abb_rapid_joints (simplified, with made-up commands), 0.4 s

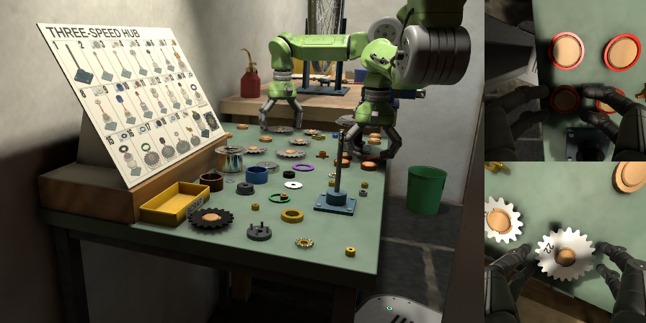R joints -20 18 25 46 145 108 110, 548 -29 823, 0 0 -100, 58 82 0, 98, tips 18 -57 147, 18 57 146, -18 57 147, -18 -57 146. L joints -52 -41 16 118 143 113 36, 178 75 808, 0 0 -100, 93 38 0, 42, tips 19 29 131, 18 -29 131, -18 -29 130, -18 29 130. Torso joints 789. Base. Camera -244 1046 1111, 64 -71 -30, -74 -67 1
T_ROB_R: MoveAbsJ [-19.8,17.7,25.2,46.1,145.3,108.2,110.5], v10, fine, tool0;
T_ROB_R: g_MoveTo 98.4;
T_ROB_R: Set_thumb [18.5,-57.4,146.8];
T_ROB_R: Set_index [18.4,57.0,146.4];
T_ROB_R: Set_middle [-18.4,56.7,146.9];
T_ROB_R: Set_ring [-18.4,-57.0,146.3];
T_ROB_L: MoveAbsJ [-51.7,-41.5,16.4,117.8,142.7,113.4,36.5], v10, fine, tool0;
T_ROB_L: g_MoveTo 42.0;
T_ROB_L: Set_thumb [18.7,29.0,130.9];
T_ROB_L: Set_index [18.4,-29.0,130.5];
T_ROB_L: Set_middle [-18.4,-29.1,130.3];
T_ROB_L: Set_ring [-18.4,28.7,130.3];
Set_torso [789.0];
Set_base [0.0,0.0,0.0];

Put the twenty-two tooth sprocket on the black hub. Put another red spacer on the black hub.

T_ROB_R: MoveAbsJ [-19.7,17.9,24.8,45.9,145.6,107.5,110.7], v10, fine, tool0;
T_ROB_R: g_MoveTo 98.8;
T_ROB_R: Set_thumb [18.5,-57.6,146.7];
T_ROB_R: Set_index [18.4,57.3,147.2];
T_ROB_R: Set_middle [-18.4,57.1,146.5];
T_ROB_R: Set_ring [-18.4,-57.2,146.2];
T_ROB_L: MoveAbsJ [-51.5,-41.4,16.1,117.6,143.2,112.7,36.7], v10, fine, tool0;
T_ROB_L: g_MoveTo 42.2;
T_ROB_L: Set_thumb [18.7,28.9,130.9];
T_ROB_L: Set_index [18.4,-29.2,130.6];
T_ROB_L: Set_middle [-18.4,-29.4,130.4];
T_ROB_L: Set_ring [-18.4,29.0,130.4];
Set_base [-0.1,0.0,0.0];
